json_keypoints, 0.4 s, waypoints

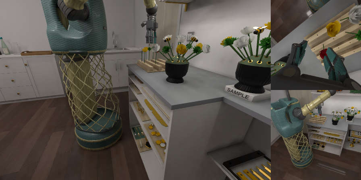R 610 -25 1112, 4 -11 -99, 34 94 -9, 63. Base. Camera 734 -1091 1146, -22 89 -40, 97 23 -1
{"arm": {"points": [604.9, -12.2, 1231.6, 596.0, -63.6, 1115.9, 624.4, 13.6, 1108.9]}, "base": [0.0, 0.0, 0.000]}

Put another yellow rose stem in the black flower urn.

{"arm": {"points": [548.2, 32.8, 1206.7, 526.1, -3.5, 1087.1, 567.5, 67.9, 1086.3]}}
